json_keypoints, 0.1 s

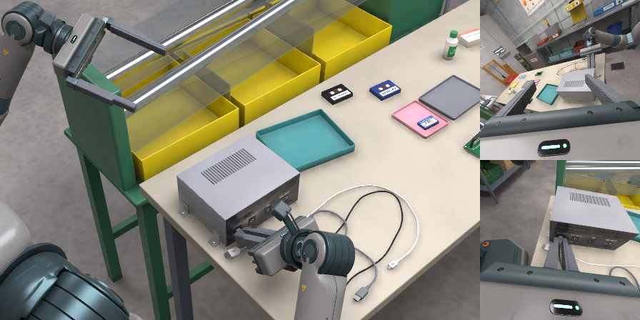R 503 -201 36, 21 78 -59, 96 -26 0, 9. L 568 79 267, 29 -91 -30, -92 -18 -35, 128. Camera -159 -650 1022, 59 41 -70, 57 -82 0
{"right": {"points": [477.4, -295.2, 106.4, 489.0, -197.6, 36.0, 517.3, -205.3, 36.1]}, "left": {"points": [533.9, 188.5, 302.6, 500.4, 66.3, 240.8, 636.6, 92.5, 292.4]}}

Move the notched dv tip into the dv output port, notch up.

{"right": {"points": [477.5, -297.0, 106.5, 493.7, -200.7, 36.1, 513.0, -206.0, 36.2]}, "left": {"points": [533.6, 188.4, 302.7, 500.2, 66.2, 240.8, 636.4, 92.4, 292.6]}}
